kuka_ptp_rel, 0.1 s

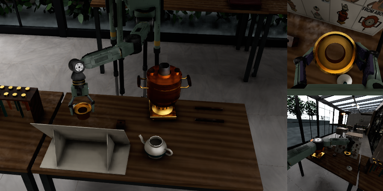R joints 24 98 95 51 -81 -82 114, 752 -530 122, 35 -6 -94, -17 -99 0, 95. Torso joints 618. Base. Camera 2011 -619 1243, -73 25 -64, 33 95 0

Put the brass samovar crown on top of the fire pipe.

PTP_REL {A1 -3.21, A2 1.37, A3 -0.91, A4 3.96, A5 -0.74, A6 -0.91, A7 -0.61}
GRIP(85.1)
SET_torso({t1 1.3})
